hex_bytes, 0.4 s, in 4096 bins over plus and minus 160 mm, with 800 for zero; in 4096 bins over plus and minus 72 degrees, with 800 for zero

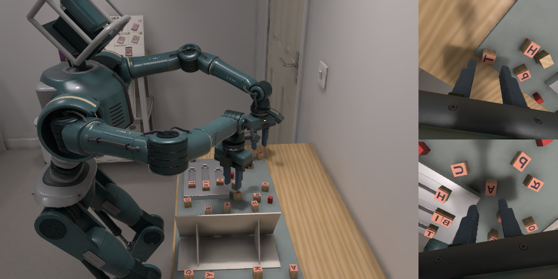R 55 673 955, -1 100 0, 75 1 -67, 31. L 165 681 1205, 1 100 0, -87 1 -50, 36. Base. Camera 751, -1 48 88, 100 3 0

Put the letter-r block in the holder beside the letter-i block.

88EB60857804802B44B83800800800800800800ACA800800800
